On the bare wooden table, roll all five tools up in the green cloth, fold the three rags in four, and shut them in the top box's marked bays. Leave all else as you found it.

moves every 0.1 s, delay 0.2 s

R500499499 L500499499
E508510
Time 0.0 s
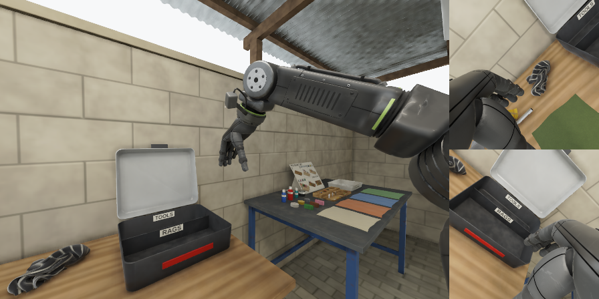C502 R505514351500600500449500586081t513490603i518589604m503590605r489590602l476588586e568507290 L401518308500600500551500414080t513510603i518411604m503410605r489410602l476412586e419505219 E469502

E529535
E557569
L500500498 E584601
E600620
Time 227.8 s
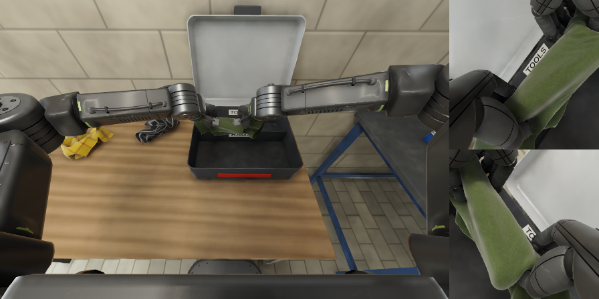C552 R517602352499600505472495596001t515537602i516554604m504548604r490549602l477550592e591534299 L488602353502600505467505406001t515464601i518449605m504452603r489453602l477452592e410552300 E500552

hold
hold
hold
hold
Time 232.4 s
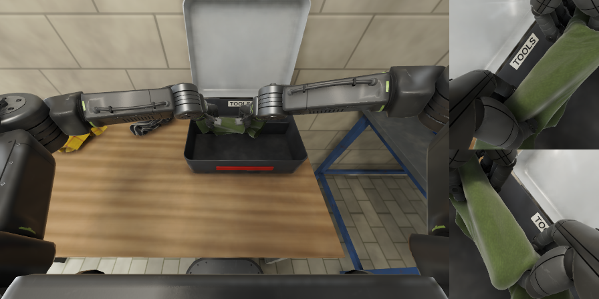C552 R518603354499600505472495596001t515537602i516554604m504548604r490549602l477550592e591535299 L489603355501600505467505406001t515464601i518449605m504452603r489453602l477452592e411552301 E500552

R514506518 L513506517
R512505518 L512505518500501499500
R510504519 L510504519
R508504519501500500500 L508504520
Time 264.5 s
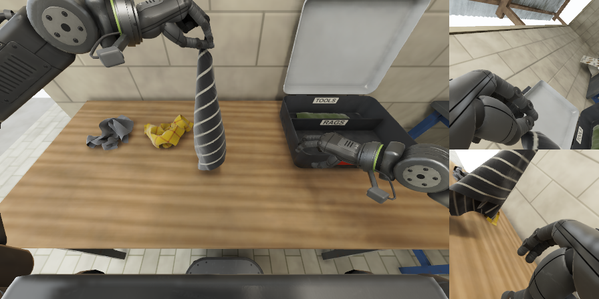C552 R557592314470590530436457564044t513511604i520568605m505568605r492534556l482533550e629559227 L491531336564571530436571470000t513459601i520455604m505458603r491464547l482465543e390550284 E500552

hold
hold
hold
hold
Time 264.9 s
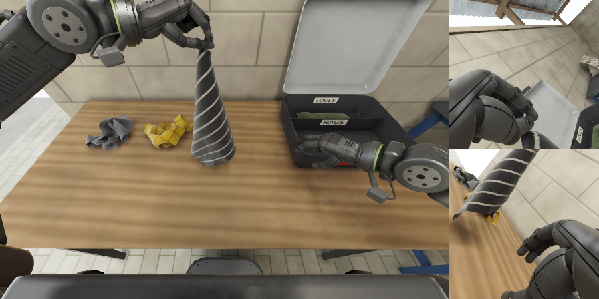C552 R557592314470590530436457564044t513511604i520568605m505568605r492533556l482533550e629559227 L491531336564571530436571470000t513459601i520455604m505458603r491464547l482465543e390550284 E500552

hold
hold
hold
hold
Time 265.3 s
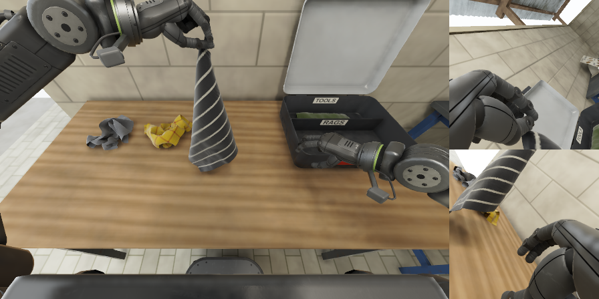C552 R557592314470590530436457564044t513511604i520568605m505568605r492534556l482533550e629559226 L491531336564571530436571470000t513459601i520455604m505458603r491464547l482465543e390550284 E500552

hold
hold
hold
hold
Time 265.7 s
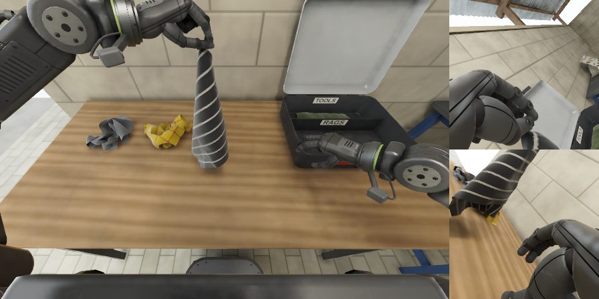C552 R557592314470590530436457564044t513511604i520568605m505568605r492533556l482533550e629559226 L491531336564571530436571470000t513459601i520455604m505458603r491464547l482465543e390550284 E500552

hold
hold
hold
hold
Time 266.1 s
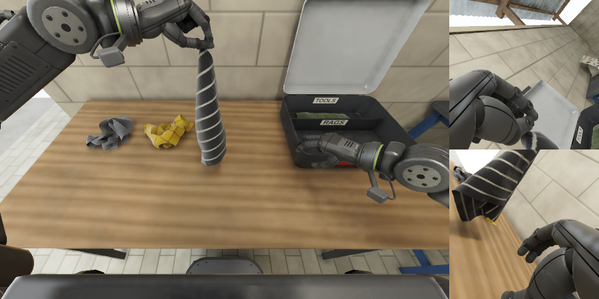C552 R557592314470590530436457564044t513511604i520568605m505568605r492534556l482533550e629559227 L491531336564571530436571470000t513459601i520455604m505458603r491464547l482465543e390550284 E500552

hold
hold
hold
hold
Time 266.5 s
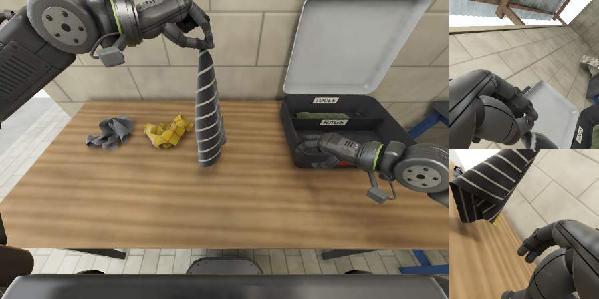C552 R557592314470590530436457564044t513511604i520568605m505568605r492534556l482533550e629559227 L491531336564571530436571470000t513459601i520455604m505458603r491464547l482465543e390550284 E500552

hold
hold
hold
hold
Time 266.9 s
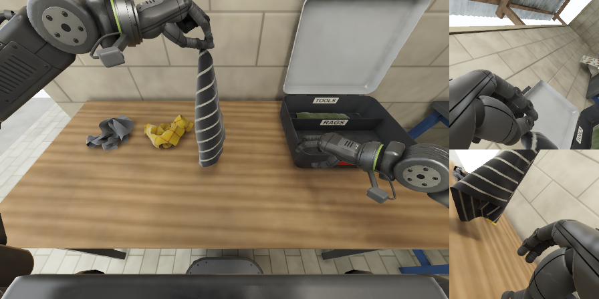C552 R557592314470590530436457564044t513511604i520568605m505568605r492534556l482533550e629559227 L491531336564571530436571470000t513459601i520455604m505458603r491464547l482465543e390550284 E500552

hold
hold
hold
hold
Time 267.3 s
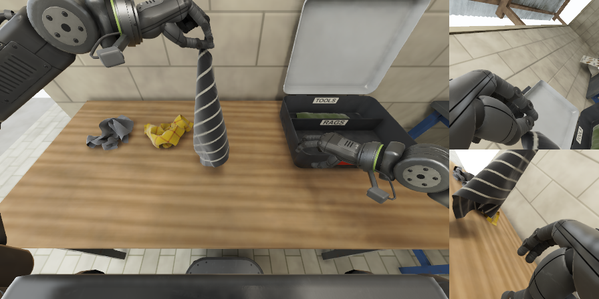C552 R557592314470590530436457564044t513511604i520568605m505568605r492533556l482533550e629559227 L491531336564571530436571470000t513459601i520455604m505458603r491464547l482465543e390550284 E500552

hold
hold
hold
hold
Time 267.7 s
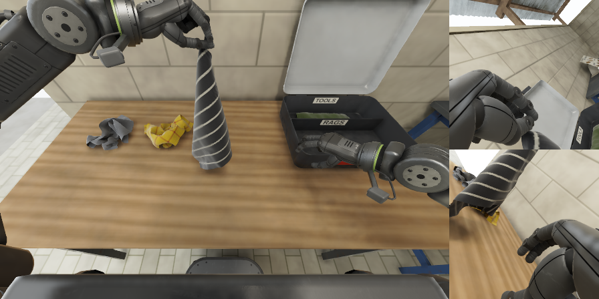C552 R557592314470590530436457564044t513511604i520568605m505568605r492534556l482533550e629559227 L491531336564571530436571470000t513459601i520455604m505458603r491464547l482465543e390550284 E500552

hold
hold
hold
hold
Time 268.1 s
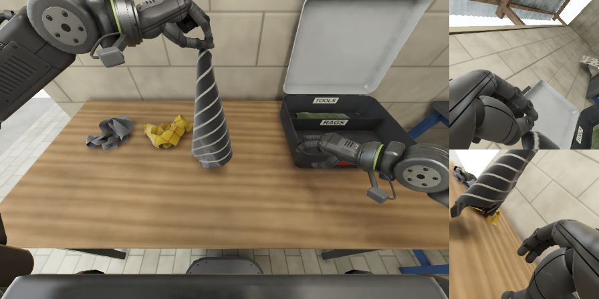C552 R557592314470590530436457564044t513511604i520568605m505568605r492534556l482533550e629559227 L491531336564571530436571470000t513459601i520455604m505458603r491464547l482465543e390550284 E500552

hold
hold
hold
hold
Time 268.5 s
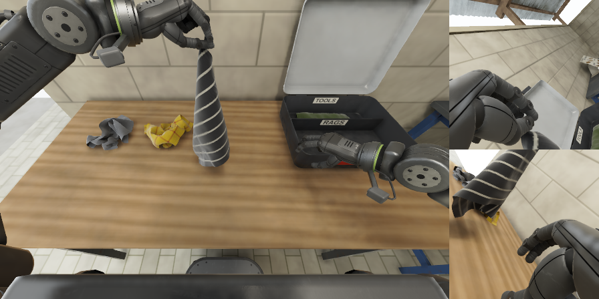C552 R557592314470590530436457564044t513511604i520568605m505568605r492534556l482533550e629559227 L491531336564571530436571470000t513459601i520455604m505458603r491464547l482465543e390550284 E500552

hold
hold
hold
hold
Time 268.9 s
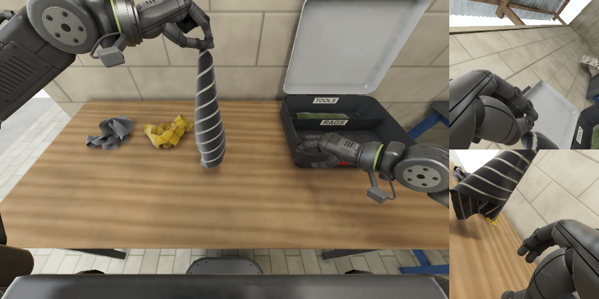C552 R557592314470590530436457564044t513511604i520568605m505568605r492533556l482533550e629559227 L491531336564571530436571470000t513459601i520455604m505458603r491464547l482465543e390550284 E500552

hold
hold
hold
hold
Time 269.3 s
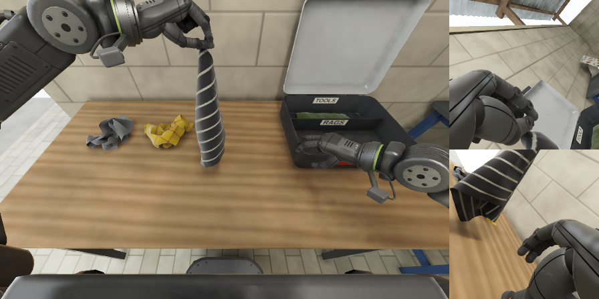C552 R557592314470590530436457564044t513511604i520568605m505568605r492533556l482533550e629559227 L491531336564571530436571470000t513459601i520455604m505458603r491464547l482465543e390550284 E500552

hold
hold
hold
hold
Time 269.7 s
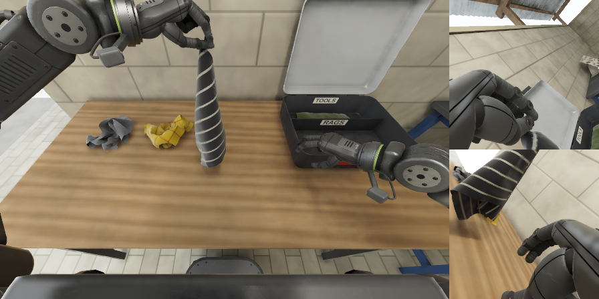C552 R557592314470590530436457564044t513511604i520568605m505568605r492534556l482533550e629559227 L491531336564571530436571470000t513459601i520455604m505458603r491464547l482465543e390550284 E500552

hold
hold
hold
hold
